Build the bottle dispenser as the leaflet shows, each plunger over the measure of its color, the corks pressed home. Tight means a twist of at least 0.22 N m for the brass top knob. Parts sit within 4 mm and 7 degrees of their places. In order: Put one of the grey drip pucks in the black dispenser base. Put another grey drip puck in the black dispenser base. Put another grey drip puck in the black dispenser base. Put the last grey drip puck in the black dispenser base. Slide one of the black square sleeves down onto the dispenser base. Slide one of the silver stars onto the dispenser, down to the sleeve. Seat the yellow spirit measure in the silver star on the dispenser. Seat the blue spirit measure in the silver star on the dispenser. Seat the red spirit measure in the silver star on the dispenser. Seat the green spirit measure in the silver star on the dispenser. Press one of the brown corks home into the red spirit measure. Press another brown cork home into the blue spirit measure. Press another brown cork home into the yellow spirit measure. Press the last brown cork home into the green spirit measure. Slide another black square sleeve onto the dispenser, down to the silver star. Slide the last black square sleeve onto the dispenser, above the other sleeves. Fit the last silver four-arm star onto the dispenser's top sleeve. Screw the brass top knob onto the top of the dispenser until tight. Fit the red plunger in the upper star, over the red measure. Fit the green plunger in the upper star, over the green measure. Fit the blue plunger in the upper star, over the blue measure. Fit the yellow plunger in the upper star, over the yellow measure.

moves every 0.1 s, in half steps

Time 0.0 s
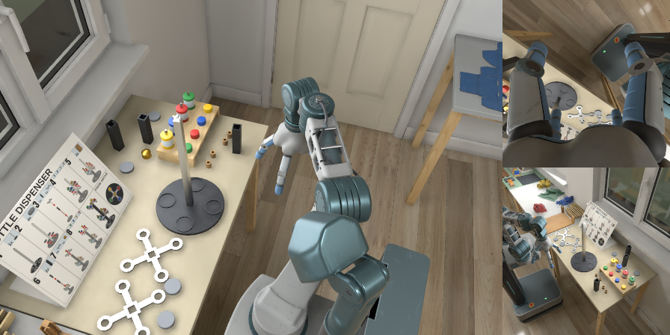C552 R528749446500600500463500407161t500407658i593500658m500593658r407500658e545692377

hold
Rt500498499i503500499m500503499r497500499
Rt500490495i510500495m500510495r490500495
Rt500480488i520500488m500520488r480500488
Rt500476484i524500484m500524484r476500484
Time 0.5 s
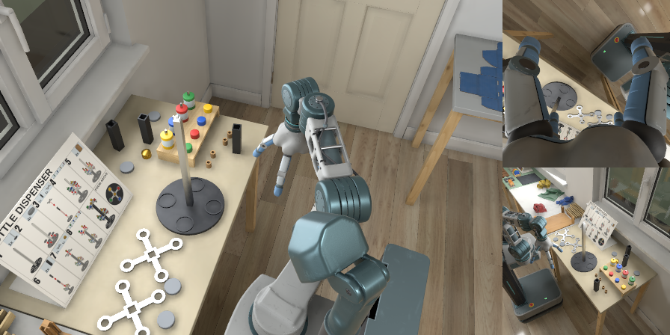C552 R528749446500600500463500407161t500393650i605500651m500605651r395500651e545692377

Rt500481486i520500485m500520485r480500485
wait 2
Ri503500498m500503498r497500498
Rt500499500i501500500m500501500r499500500
Rt500513509i487500509m500487509r513500509
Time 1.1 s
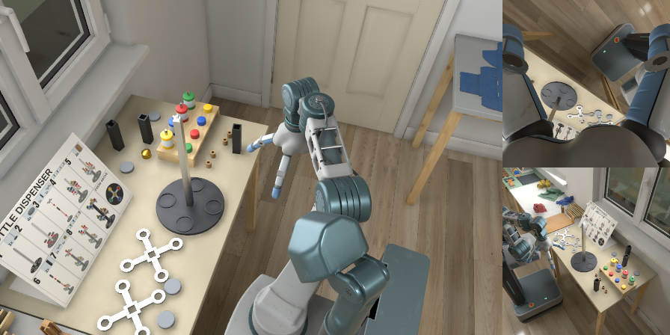C552 R528749446500600500463500407161t500380641i619500641m500619641r381500641e545692377

R500498500t500513509i487500509m500487509r513500509
R500496500t500510506i489500506m500489506r511500506e509498502
R500496500t500508504i493500504m500493504r507500504e513498506
Rt500514509i486500509m500486509r514500509e510498503
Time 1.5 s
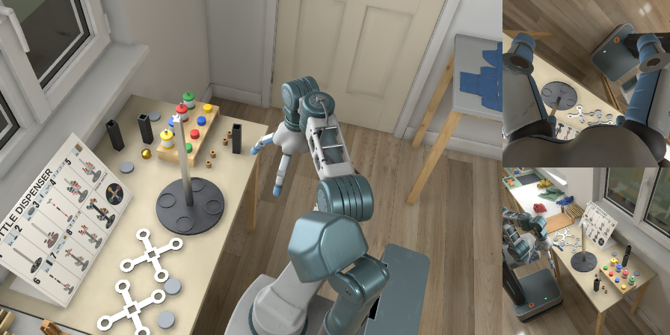C552 R528748446500600500463500407161t500393649i607500649m500607649r393500649e547692378

R500500500t500512508i489500508m500489508r511500508
Rt500511506i488500507m500488507r512500507
Rt500514502i486500503m500486503r514500503
Rt500513501i485500501m500485501r515500501
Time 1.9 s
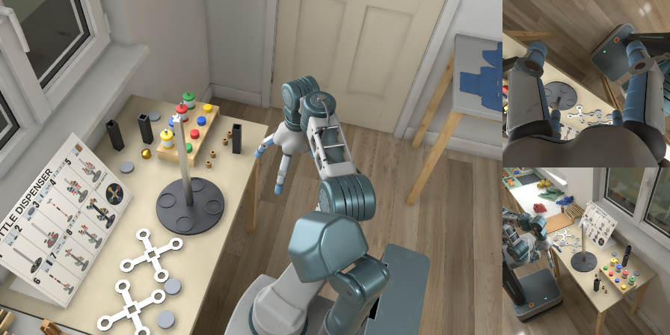C552 R528748446500600500463500407161t500409658i593500657m500593657r407500657e547692378

Rt500512500i488500500m500488500r512500500
R500490500t500511500i489500500m500489500r511500500e500490500
R500474500t500511500i488500500m500488500r512500500e500474500
R500458500t500511500i488500500m500488500r512500500e502460501
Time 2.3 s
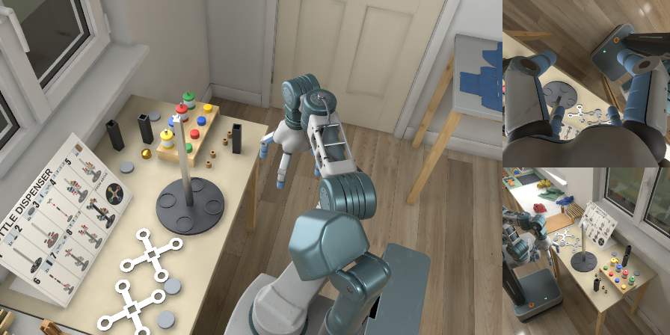C552 R528746446500600500463500407135t500424658i578500658m500578658r422500658e547689378

R498450499t500511500i489500500m500489500r511500500e502456501
R500446500t500511500i489500500m500489500r511500500e502456501
R500452500t500511500i488500500m500488500r512500500e500456500
R498462499t500511500i489500500m500489500r511500500e497456500
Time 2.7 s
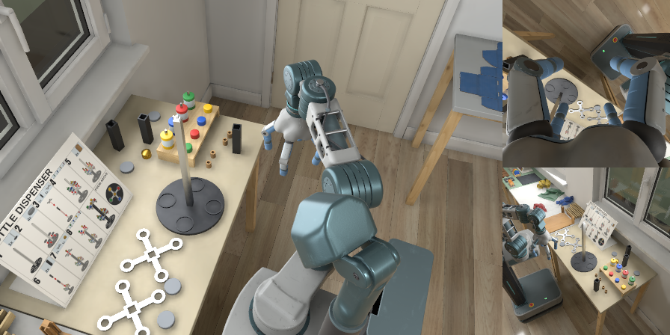C552 R528735446500600500463500407108t500438658i565500658m500565658r435500658e548680378

R500480500t500512500i488500500m500488500r512500500e496470502
R500494500t500512500i488500500m500488500r512500500
Rt500512500i488500500m500488500r512500500
Rt500505500i488500500m500488500r512500500
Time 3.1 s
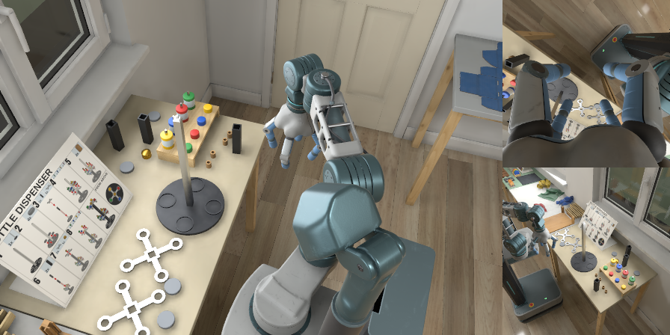C552 R528732446500600500463500407080t500452658i551500658m500551658r449500658e547676378

Rt500505500i495500500m500495500r505500500
Ri495500500m500495500r505500500
Rt500507498i494500498m500494498r506500498 B500500499
Rt500501500i498500500m500498500r502500500 B498500494
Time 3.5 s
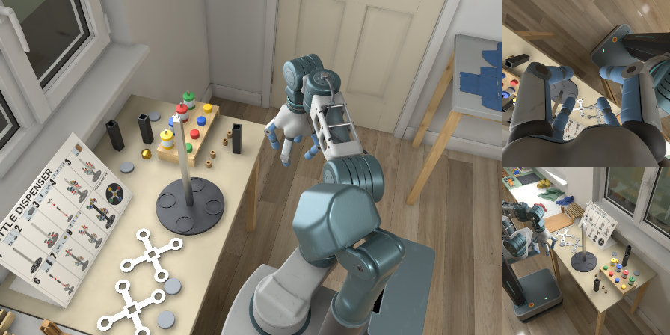C552 R528732446500600500463500407067t500458658i544500658m500544658r456500658e547676378

Ri499500500m500499500r501500500 B494500484
B491500474
R503500500 B488500465
B485501456
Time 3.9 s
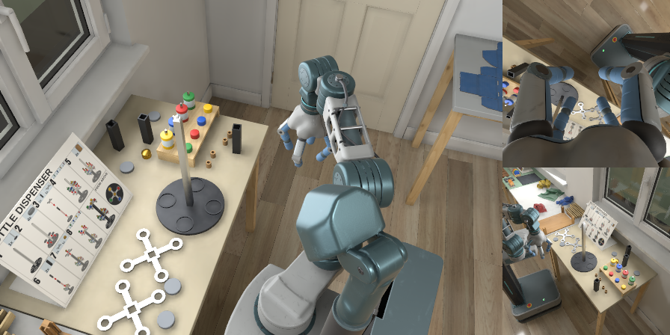C552 R538732445500600500456500410067t500457658i543500658m500543658r457500658e553676375

R503500500 B483501448
B480501442
B478501437
R501500498 B476502431
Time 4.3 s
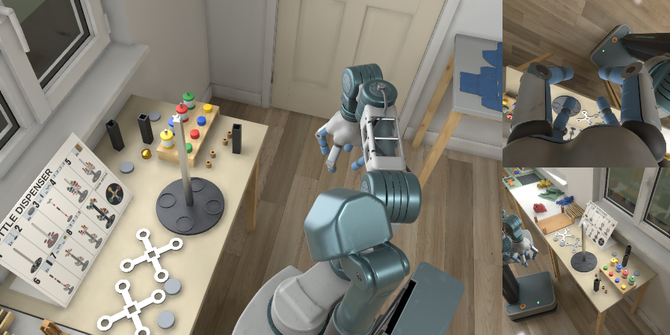C552 R563732439500600500441500419067t500457658i543500658m500543658r457500658e565676368

B474502427
B473502425
B473502423
B473502422
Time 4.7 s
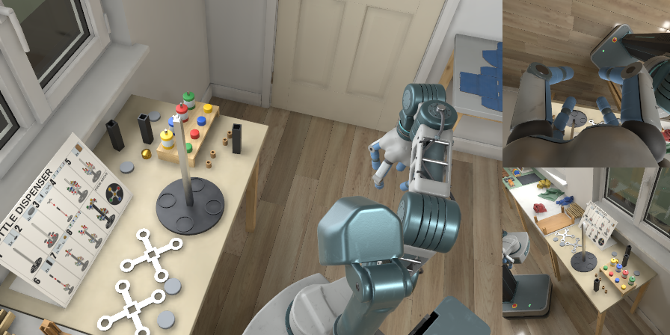C552 R590732426500600500426500433067t500457658i543500658m500543658r457500658e579676354

B473502423
B473502424
B474502427
B476502432
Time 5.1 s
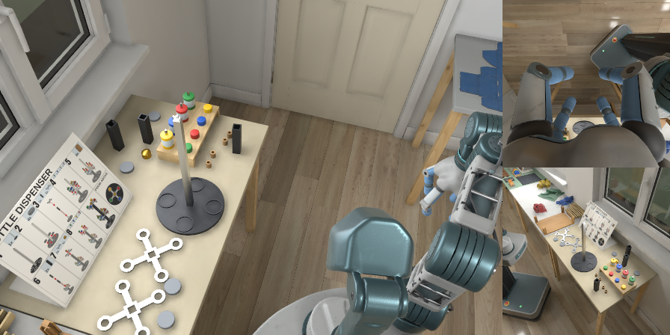C552 R620733401500600500410500456067t500457658i543500658m500543658r457500658e589676337

B478502437
B480501443
B482501451
B485501457
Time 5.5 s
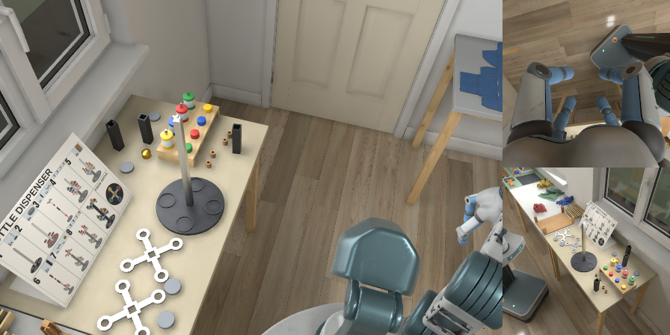C552 R635733383500600500404500471067t500457658i543500658m500543658r457500658e594676323

B488501465
B491501475
R499498502 B495501484
R497498503
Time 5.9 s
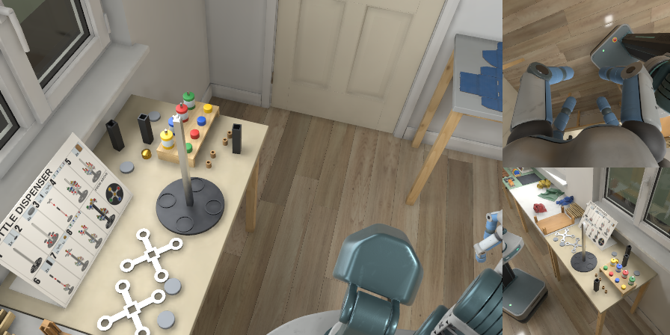C552 R642732370500600500402500481067t500457658i543500658m500543658r457500658e595676316

B503501498
B509501500
B516501499
B522501497
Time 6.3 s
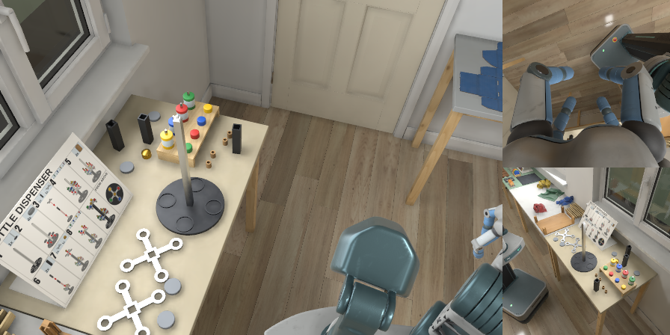C552 R641732374500600500402500480067t500457658i543500658m500543658r457500658e595676320

B529500495
B535500494
B541500496
B547500497
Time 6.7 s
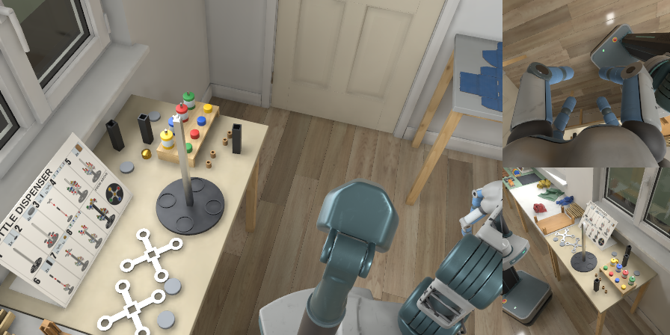C552 R638732389500600500402500481067t500457658i543500658m500543658r457500658e592676335

B552500497
B556500497
B559500496
B563499496
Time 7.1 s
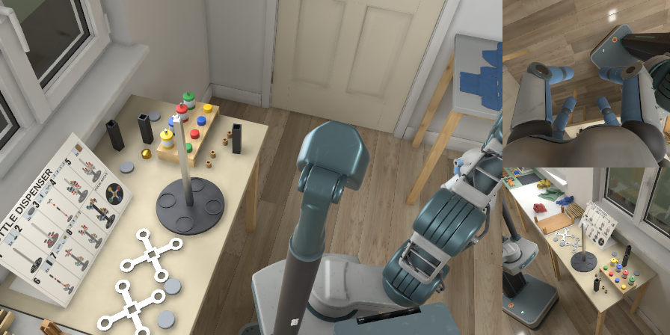C552 R633732414500600500402500481067t500457658i543500658m500543658r457500658e587676359

B566499497
B568499499
B569499499
R500500500 B570499499
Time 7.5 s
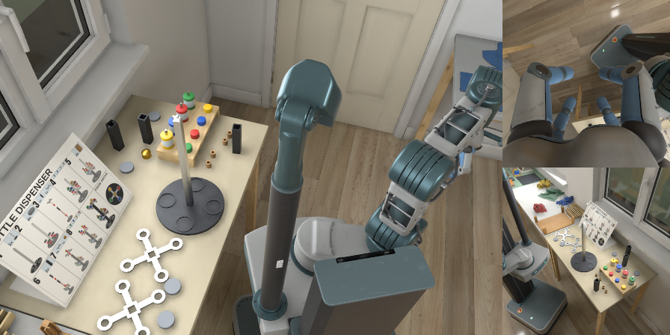C552 R628732443500600500402500481067t500457658i543500658m500543658r457500658e581676389

B570500500
B570500501
B569500500
B567500499
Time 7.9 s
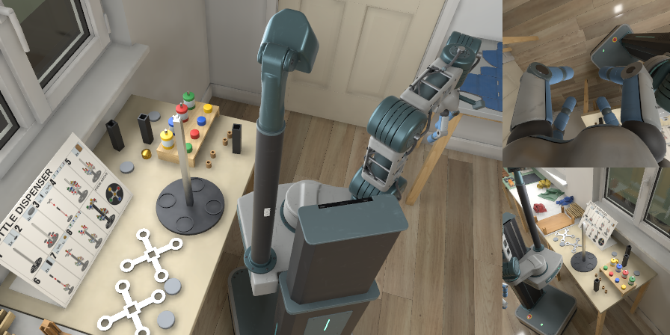C552 R622732474500600500402500481067t500457658i543500658m500543658r457500658e575676420

B564500499
B560500500
B557500500
B553500500
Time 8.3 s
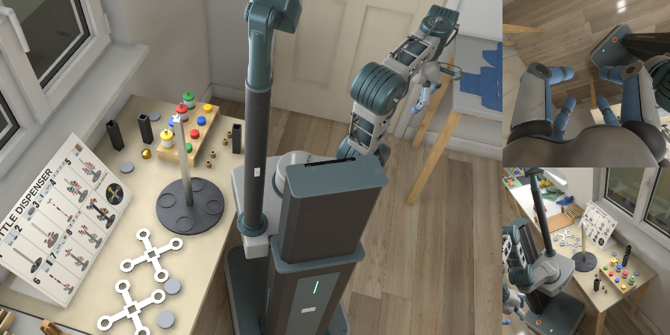C552 R617732501500600500402500482067t500457658i543500658m500543658r457500658e570676447

B548500499
B543500500
B537500500
B531500500
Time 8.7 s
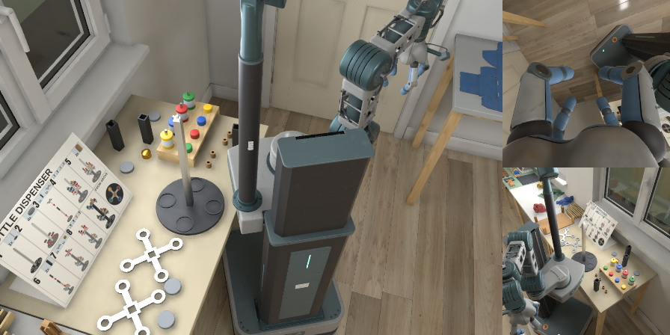C552 R614732518500600500402500482067t500457658i543500658m500543658r457500658e567676466

B525500500
B518500500
B511500500
B505500500
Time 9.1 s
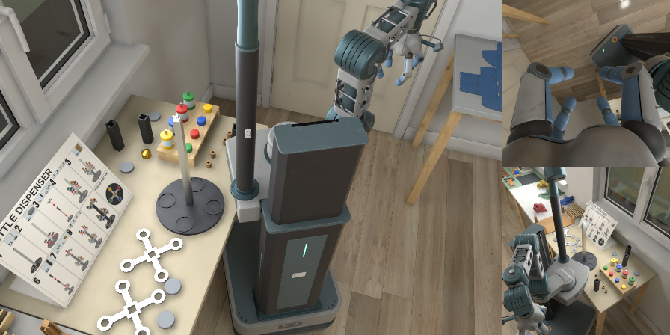C552 R612732528500600500402500482067t500457658i543500658m500543658r457500658e565676475

B500500504
B497500513
B495499523
B493499532
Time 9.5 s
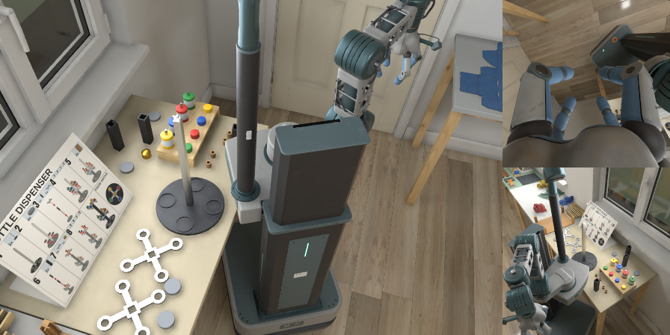C552 R610732530500600500402500479067t500457658i543500658m500543658r457500658e565676475

B491499539
B489499546
R499500502 B487499553
B486499559
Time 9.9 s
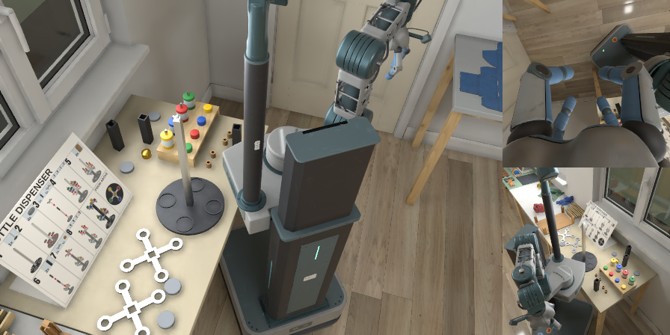C552 R602732536500600500406500465067t500457658i543500658m500543658r457500658e566676475

B484499564
B483499569
B483498573
B482498576
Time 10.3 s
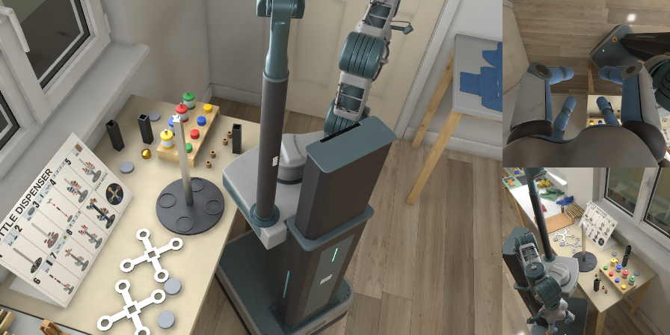C552 R589732542500600500416500446067t500457658i543500658m500543658r457500658e566676474

B481498577
B481498577
B482498578
B482498577
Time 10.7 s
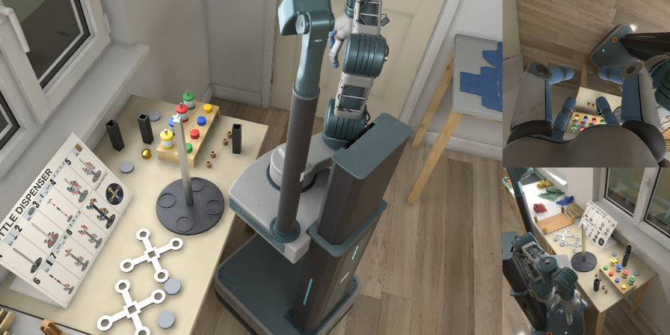C552 R573732545500600500432500427067t500457658i543500658m500543658r457500658e567676474

B482498575
B483498571
B484498567
B485498563
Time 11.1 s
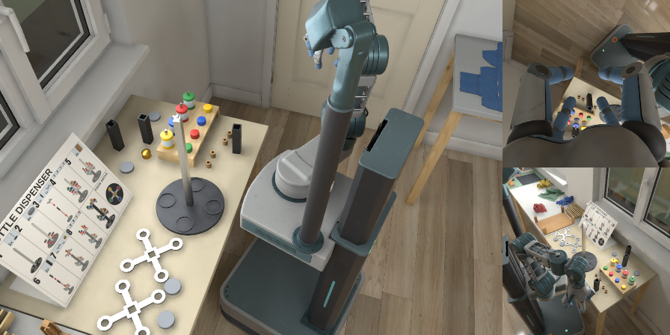C552 R558732545500600500450500413067t500457658i543500658m500543658r457500658e568676474

B486499557
B488499551
R500500500 B490499545
B491499538
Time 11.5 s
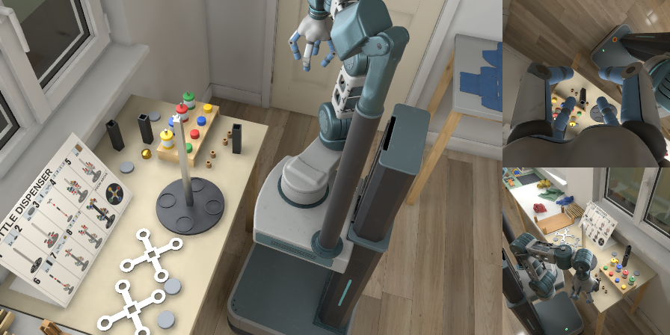C552 R547732542500600500465500406067t500457658i543500658m500543658r457500658e569676474

B493499529
B496499520
B498499511
R500500500
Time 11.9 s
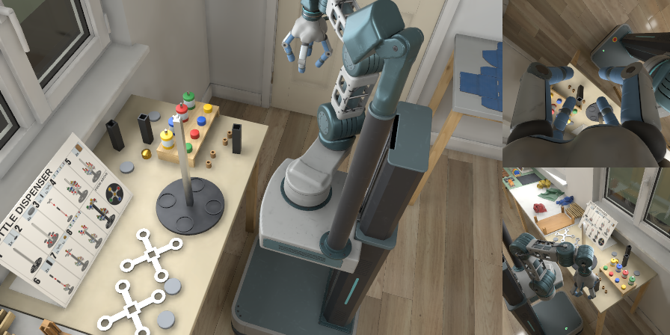C552 R543732541500600500471500404067t500457658i543500658m500543658r457500658e569676475

R503500500
hold
hold
hold
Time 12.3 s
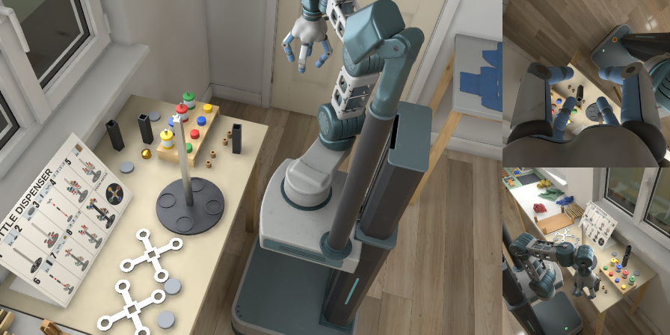C552 R543732541500600500471500404067t500457658i543500658m500543658r457500658e569676475

B500500500
hold
R502500501e507498504
Re516498506
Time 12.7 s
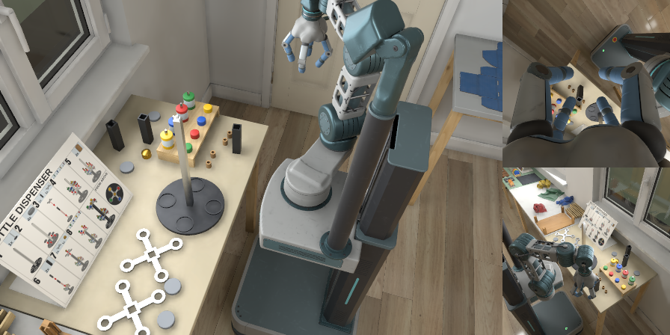C552 R543732541500600500471500404067t500457658i543500658m500543658r457500658e570676475

hold
Re516498503
R497500500
hold
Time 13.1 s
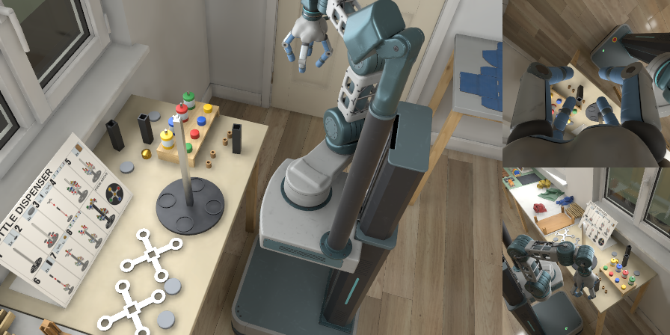C552 R543732541500600500471500404067t500457658i543500658m500543658r457500658e573675476

R498500499
hold
hold
R483508496500502500500
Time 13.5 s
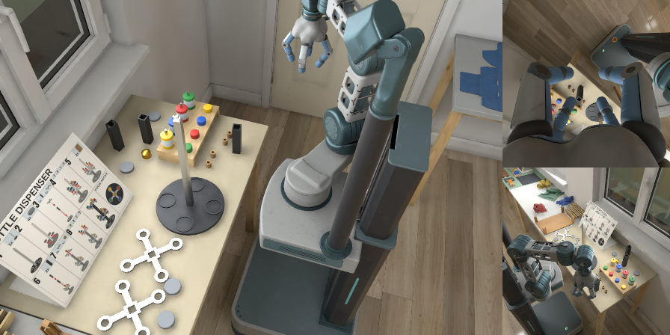C552 R543732541500600500471500404067t500457658i543500658m500543658r457500658e573675476

R460516492500506500500
R432524491500512500500
R411528491500518500500
R400532492500522500500
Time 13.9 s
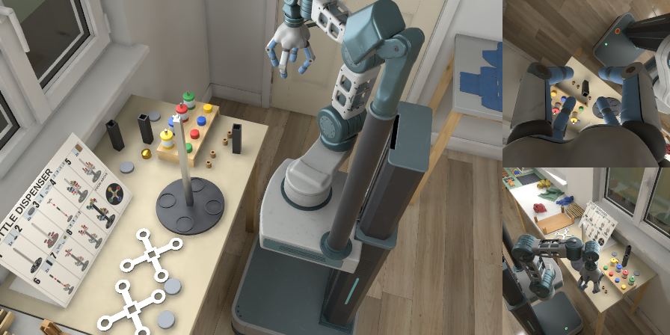C552 R527738539500600500461500408067t500457658i543500658m500543658r457500658e570675479

R395532491500526500500
R393530492500528500500
R393530492500528500500
R394530490502530501500
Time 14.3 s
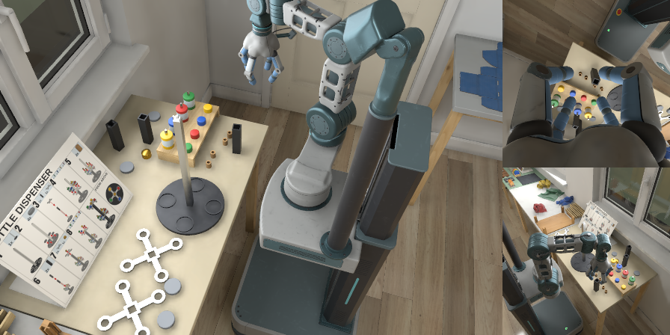C552 R505745537501600500443500418067t500457658i543500658m500543658r457500658e559675488

R395530486500530503500
R395530483500532503500e438506537
R394530480500534500500
R398530476500534500500
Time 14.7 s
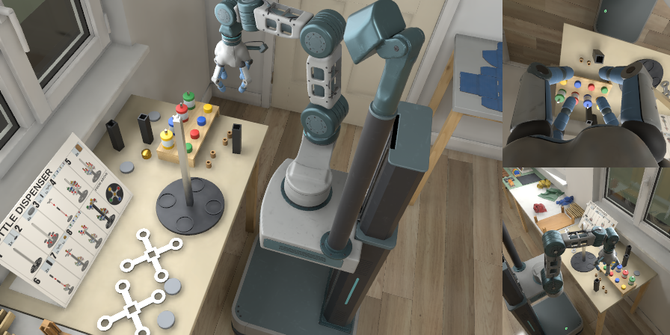C552 R482751533501600500425501434067t500457658i543500658m500543658r457500658e545676496

R396532471500534503500
R399534468500536503500
R403534467500536503500
R403538464502536501500
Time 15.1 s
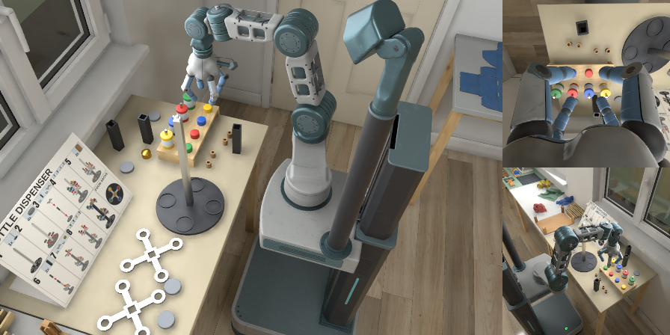C552 R461758526500600500410500456067t500457658i543500658m500543658r457500658e528679499

R404540462502536501500
R407542462499536502500
R408546460499536502500
R410550462502536501500
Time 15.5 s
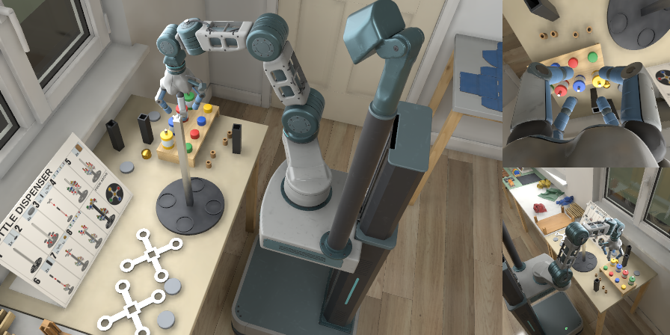C552 R441768518501600500402501482067t500457658i543500658m500543658r457500658e510683500

R410554462502534501500e419536495
R414558463500534503500
R419562466500534503500
R417566468502532501500
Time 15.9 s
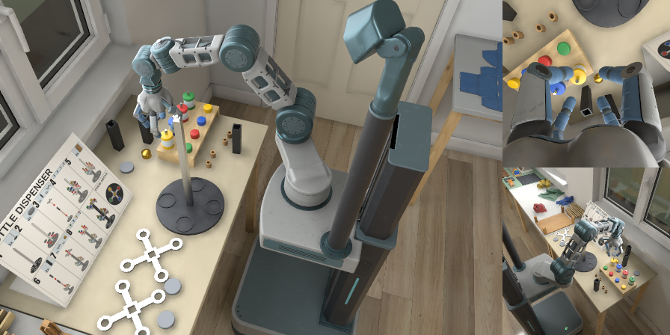C552 R422780510501600500400501507067t500457658i543500658m500543658r457500658e491691498

R419570469502530501500
R422572472500530503500
R424574473500528503500
R424576473500526503500
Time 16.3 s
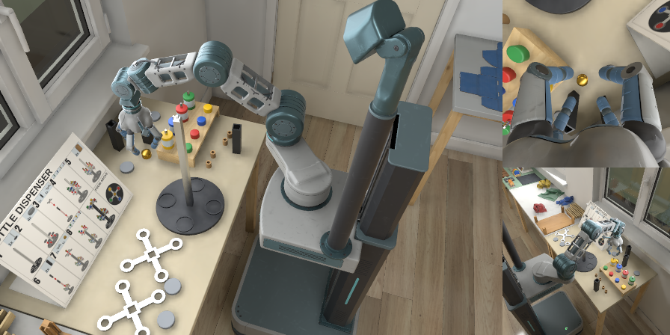C552 R406796504501600500404501528067t500457658i543500658m500543658r457500658e473702495

R428576474500524503500
R437570479500520503500
R449560484502516501500
R462546489502510501500
